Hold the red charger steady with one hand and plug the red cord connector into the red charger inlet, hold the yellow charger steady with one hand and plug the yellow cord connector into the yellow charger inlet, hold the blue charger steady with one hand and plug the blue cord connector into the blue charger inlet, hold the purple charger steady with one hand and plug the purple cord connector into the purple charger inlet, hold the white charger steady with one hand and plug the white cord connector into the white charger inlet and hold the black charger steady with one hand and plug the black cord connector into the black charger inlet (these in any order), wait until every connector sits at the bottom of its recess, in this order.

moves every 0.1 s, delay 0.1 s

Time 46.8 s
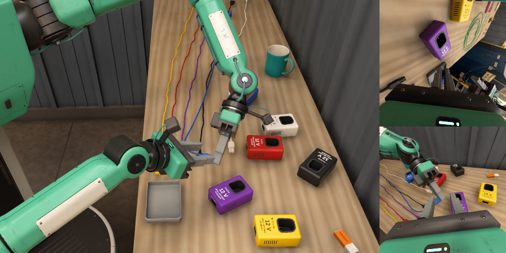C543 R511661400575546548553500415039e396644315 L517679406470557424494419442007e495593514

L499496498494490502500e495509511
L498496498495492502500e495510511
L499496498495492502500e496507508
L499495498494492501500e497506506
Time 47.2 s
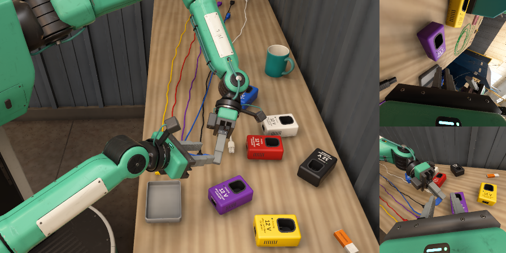C543 R511661400575546547553500415039e396644315 L517678405479550416504414448007e492596519

L499495498494492501500e497506506
L498496499495492501500e496506507
L499497499495491501500e496507507
L499495498494491501500
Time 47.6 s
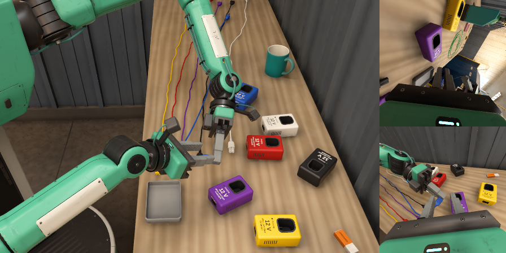C543 R511661400575546548553500415039e396644315 L518676405490542410512411457007e490599523

L499495498494492501500e496510506
L499496499495492501500e496508506
L500495499495492500500e496508506
L500494499494491500500e496508507
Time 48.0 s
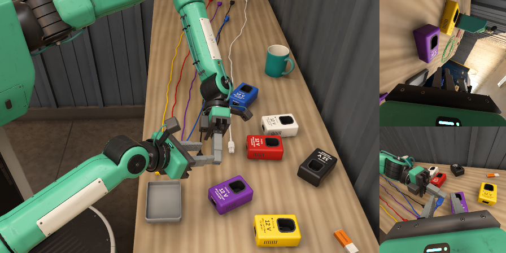C543 R511661399575546548553500415039e396644315 L518675404501535406517408466007e488603527

L499495500494491500500e497509505
L499496500495492500500e498507504
L499495500495492500500e499504501
L500495500494491500500
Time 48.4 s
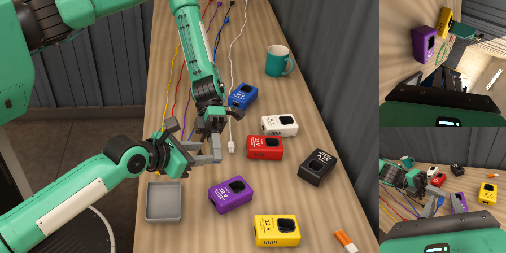C543 R511661400575546547553500415039e396644315 L518674404512527405522405476007e486606529

L500495499494491499500
L500496499495492499500
L500496500495492499500
L500496500494491499500
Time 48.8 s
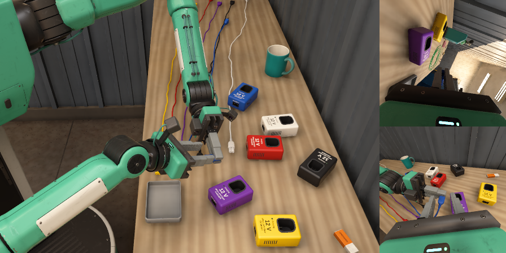C543 R511661400575546547553500415039e396644315 L518672403525519405523404487007e487606528

L500496500495491499500
L500496499495491499500
L499496499494491498500
L500495499493489498500e519486471
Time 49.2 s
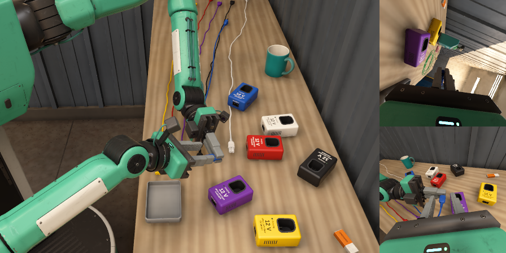C543 R511661400575546547553500415039e396644315 L519671403538511408522403498007e490604523

L500494500492487498500e524481459
L500495500494489497500e522482459
L499496501496492498500e517485464
L499497501497495499500e510492479
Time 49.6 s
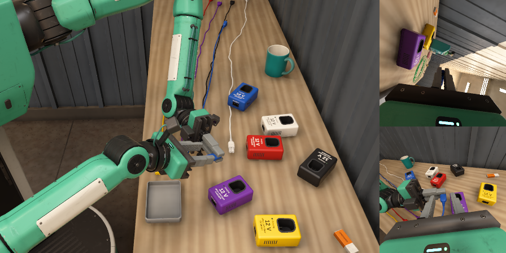C543 R511661399575546548553500415039e396644315 L519670403552501414519402510007e499596508

hold
L499499500500500500500
hold
hold
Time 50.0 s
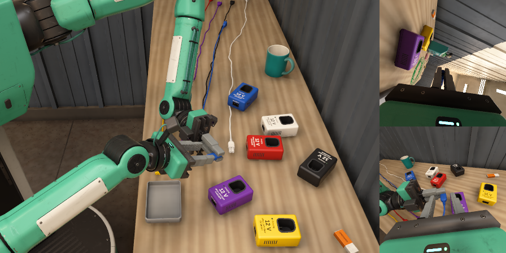C543 R511661400575546547553500415039e396644315 L520670403553500415518402511007e499596507

L498499500
hold
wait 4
R500502501
R502504502
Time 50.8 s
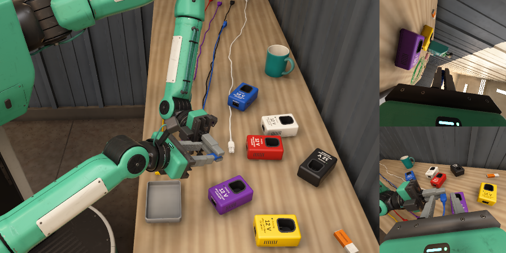C543 R511661400575546547553500415039e397644316 L519670403553500415518402511007e499596507

R504508504
R505511506
R505511506
R504509504
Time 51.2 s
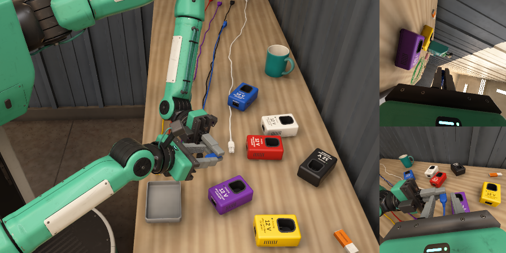C543 R514666402575546547553500415039e398646319 L520670404553500415518402511007e499596507

R502506503
R501503502
R500501501
hold
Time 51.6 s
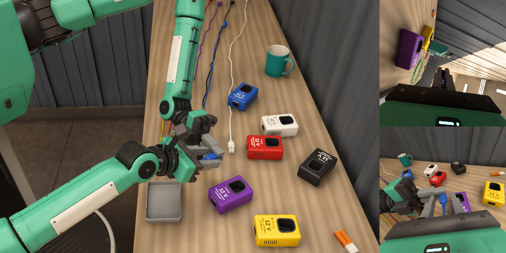C543 R515668403575546548553500415039e399647321 L520670403553500415518402511007e499596507

hold
R498498500500500500460
hold
hold
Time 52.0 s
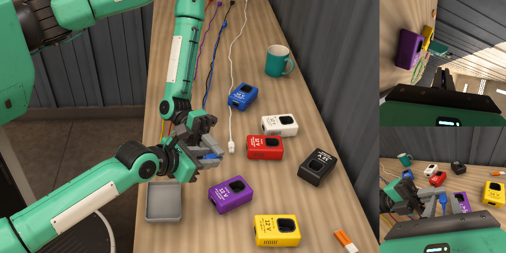C543 R515668403575546547553500415018e399647321 L519670404553500415518402511007e499596507

R498499500
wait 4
L499498500500500500533
hold
hold
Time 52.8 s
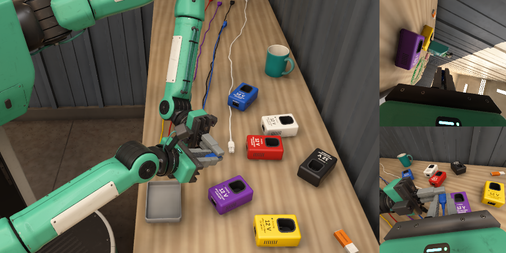C543 R515668403575546548553500415018e399647321 L520670403553500415518402511022e499596507

hold
hold
hold
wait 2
L505501504e503494492
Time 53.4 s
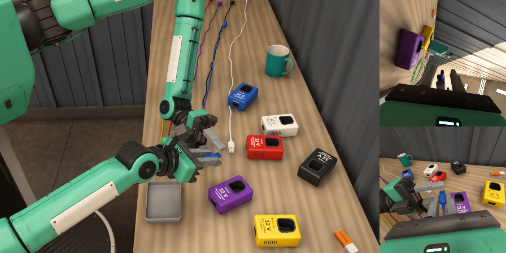C543 R515668403575546548553500415018e399647321 L520670403553500415518402511040e499596507

L512501509501501500540e502487491
L518498513503505500540e496483503
L522494517505509500540e490480514
L521490520507512501540e488474513
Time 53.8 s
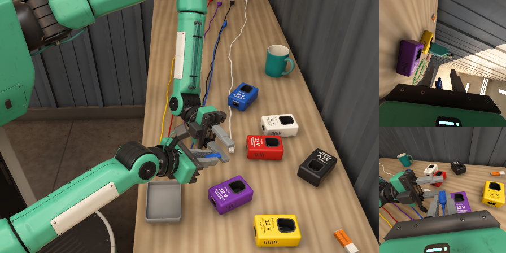C543 R515668403575546548553500415018e399647321 L528670409546504412519402505040e497589509

L518488520509515501540e490465502
L518486519511516500540e494459487
L519485519512516499535e497459475
L518486519511515499500e499465470
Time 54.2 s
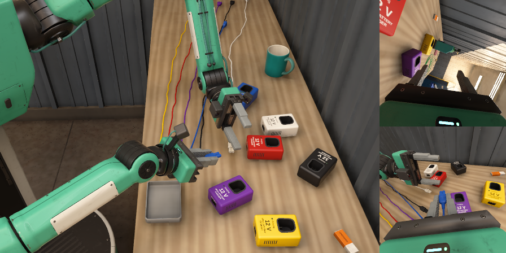C543 R515668403575546548553500415018e399647321 L536664418525519405519403486090e494572505

L517487519510514499500e500473470
L512489515508512499500
L507493509505508500500
L503496504502504500500
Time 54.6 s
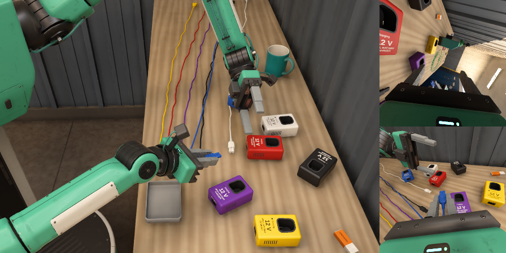C543 R515668403575546548553500415018e399647321 L543660425509530405514405471090e493563496

hold
L498498500500500499500
hold
hold
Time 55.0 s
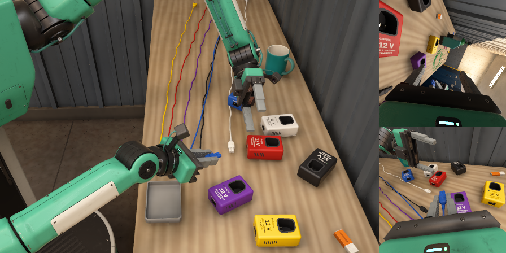C543 R515668403575546548553500415018e399647321 L543660425508531405513405471090e493562495

L498498499
L496498499500501501500
L493496498499503502500e502504501
L489495497498505503500e501505505
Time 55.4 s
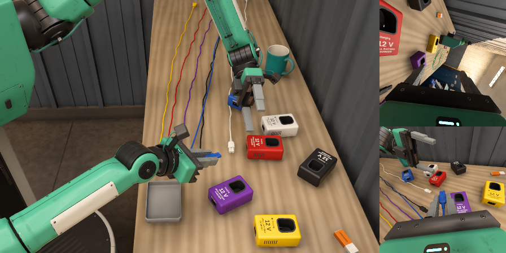C543 R515668403575546548553500415018e399647321 L542659425506530405514405471090e493562495

L486493497498506504500e501506506
L483493497498508504500e500506509
L481492496498509505500e500508511
L478491496498510506500e499508512
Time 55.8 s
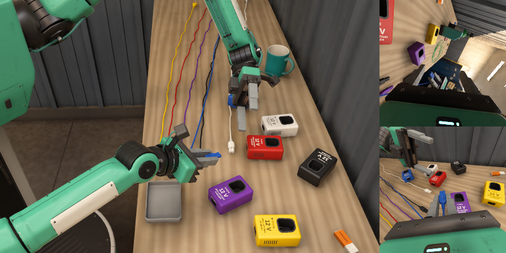C543 R515668403575546548553500415018e399647321 L536657423493527404518406472090e492564500

L475490498498512506500e499509512
L473490500499514507500e499511514
L473491502500515507500e498512516
L471493505502516506500e498513516
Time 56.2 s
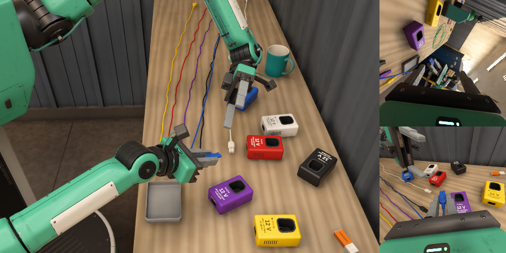C543 R515668403575546548553500415018e399647321 L525653423471524407522407470090e491567507

L472494507503516506500e497512516
L472495510505516506500e497515517
L474497513507517504500e497517518
L476500516510517503500e497519518
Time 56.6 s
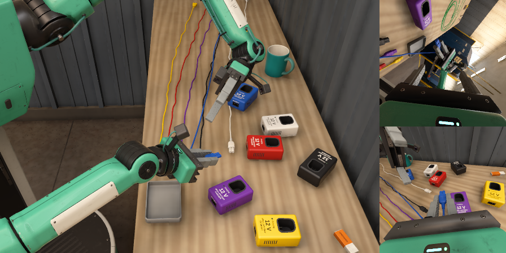C543 R515668403575546548553500415018e399647321 L513652427448527419520412458090e488573515

L479504519512516501500e496518517
L484507521514514499500e496519516
L489509523517512498500e496522516
L495511525519510496500e496524516
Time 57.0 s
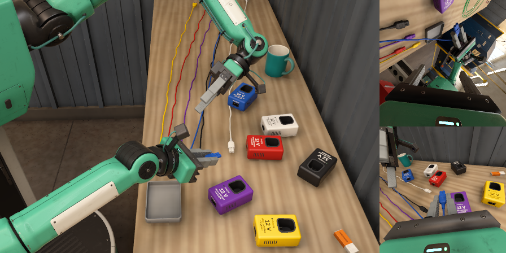C543 R515668403575546548553500415018e399647321 L507655436433542439510423436090e486581523

L501513526519508493500e496523514
L507514527521505491500e496523513
L512514526522502489500e497523510
L518513526522499488500e497523509
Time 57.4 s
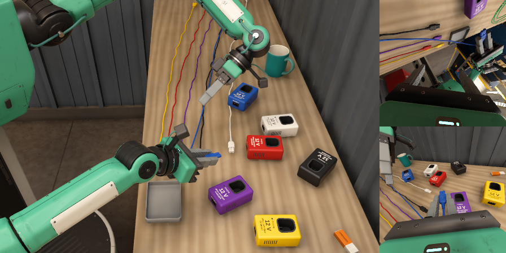C543 R515668403575546548553500415018e399647321 L510661447435566461496446416090e483591530

L523512526522496486500e496524509
L526510525521492485500e496523508
L529507525520489484500e497523506
L531504525519487484500e497521506
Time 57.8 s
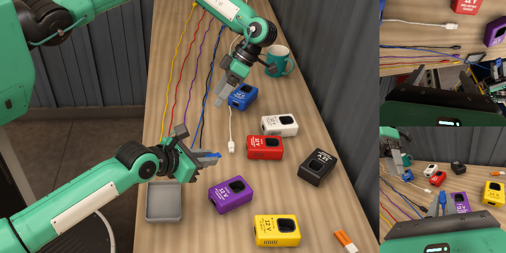C543 R515668403575546548553500415018e399647321 L523666458455587480499476403090e481603534

L532502525517485483500
L532499524515484483500
L531497523514483484500
L528494522513482485500e499507500
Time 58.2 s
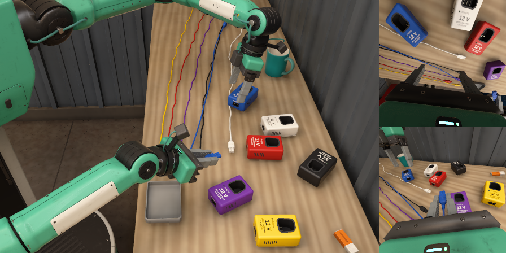C543 R515668403575546548553500415018e399647321 L538667468481598494520498402090e480614535

L526492521511482485500e498515500
L524492521509483485500e498515500
L521491520508484487500e499512499
L518490518507484488500e500510498
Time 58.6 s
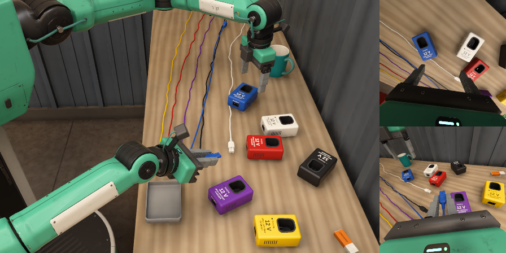C543 R515668403575546548553500415018e399647321 L550664477502600506546504412090e479621535

L515490516505486489500e500506499
L511492514504488491500e500506499
L509492512504489492500e500507498
L507493509503491493500e501504498
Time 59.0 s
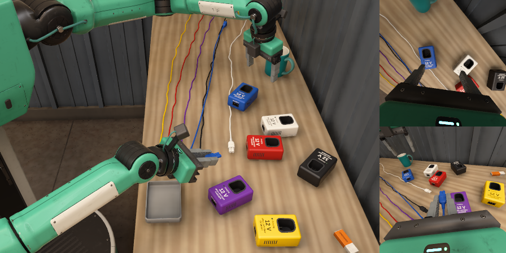C543 R515668403575546548553500415018e399647321 L556660483514598514564502423090e479626534

L504495507502494495500e501501499
L502496505501496497500e501500499
Le501500499
hold
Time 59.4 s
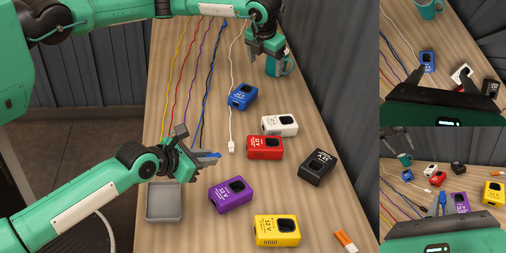C543 R515668403575546548553500415018e399647321 L558659485518597517569500428090e479627534

hold
hold
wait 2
R492501504500498499500 L495506503502499498500
R484505508500495499500e497498495 L490514507504497496500
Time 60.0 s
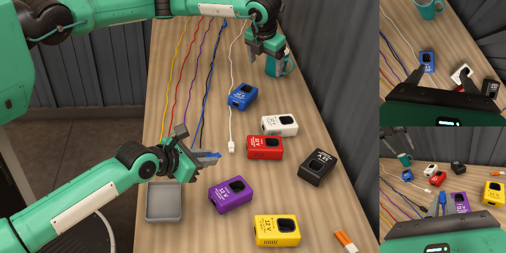C543 R514669403575546548554500416018e398647320 L558660486519597518569500428090e478628534

R474509513500492500500 L484525512507494493500
R466512518500489500500 L479533516510492490500e480519511
R462515519500488500500 L477537518511491490500e479510514
R463514519500489500500 L478534517511491491500e485498513
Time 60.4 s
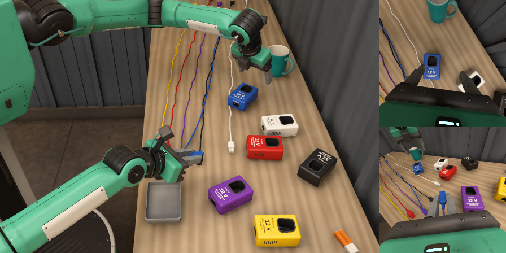C543 R501674410567545559566500425018e394648316 L550674492528590533577500436090e469637539

R471511515500491500500 L482527513509493493500e491493510
R481507510501494500500 L488517508507496495500e497491506
R490503504500497500500 L494508504e501493502
R496500501500499500500
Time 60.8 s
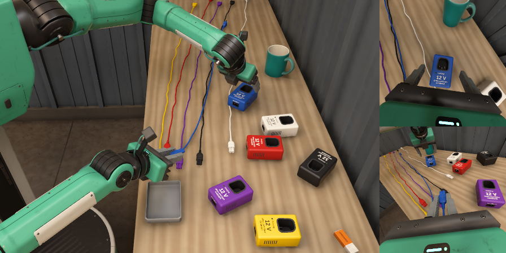C543 R492678415561545565573500431018e392649313 L545683496532584544581500441090e466635542

hold
hold
L500504503500499500500
L503511505
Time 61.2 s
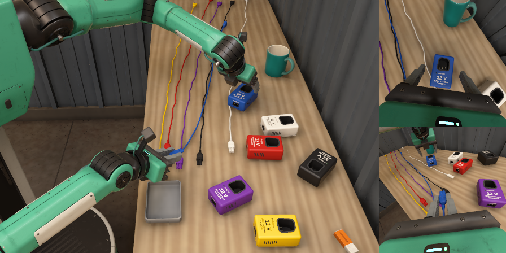C543 R492678415561545565573500432018e392648313 L545684497532584544581500442090e466635542

L507518509
L509522511
L508523512
L506520511
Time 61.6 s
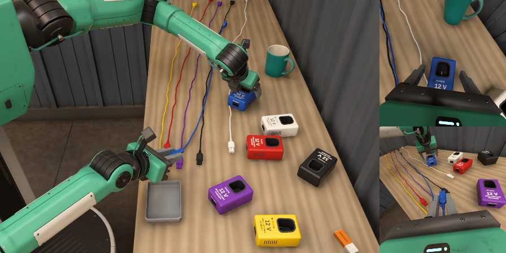C543 R492678415561545565573500431018e392648313 L549694501531584545582501442090e466636542

L504514508
L503508505
L501504503
hold
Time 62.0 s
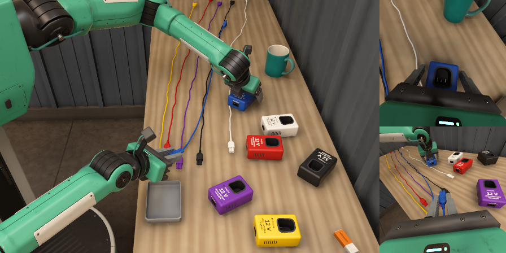C543 R492678415561545565573500431018e392648313 L551699504531584545582500442090e466637542

L498498500
L498498500500500500460
L498498500500500500460
L499498500500500500460
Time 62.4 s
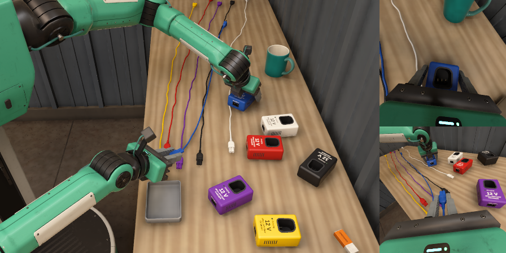C543 R492678415561545565573500431018e392648313 L551699504531584545582500442065e466637542

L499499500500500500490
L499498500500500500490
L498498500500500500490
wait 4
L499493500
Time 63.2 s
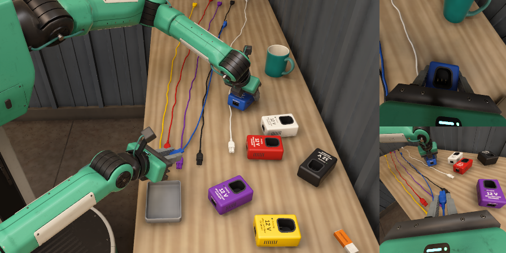C543 R492678415561545565573500431018e392648313 L551699504531584545582501442065e466637542

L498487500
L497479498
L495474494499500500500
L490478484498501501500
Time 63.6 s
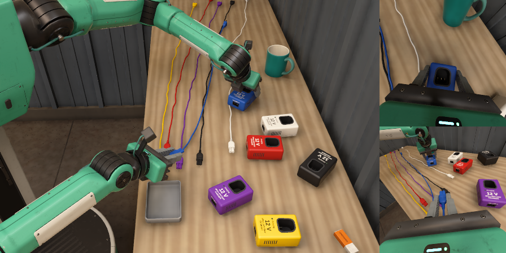C543 R492678415561545565573500432018e392648313 L550691503531584544582500442067e466636542

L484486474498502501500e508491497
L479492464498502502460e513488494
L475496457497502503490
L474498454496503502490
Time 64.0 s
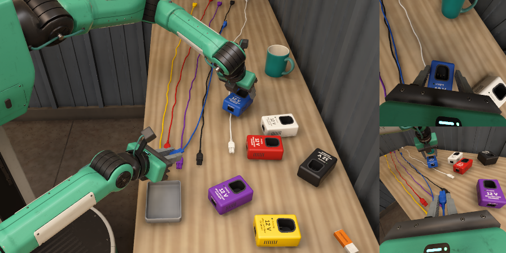C543 R492678415561545565573500431018e392648313 L542688488530587540580500440064e470633540

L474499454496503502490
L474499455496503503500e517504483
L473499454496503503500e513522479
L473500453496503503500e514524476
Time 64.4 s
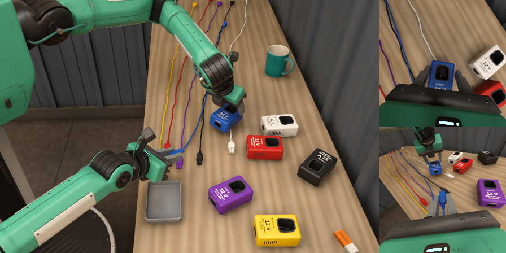C543 R492678415561545565573500431018e392648314 L531688468528590534577500436064e477634533

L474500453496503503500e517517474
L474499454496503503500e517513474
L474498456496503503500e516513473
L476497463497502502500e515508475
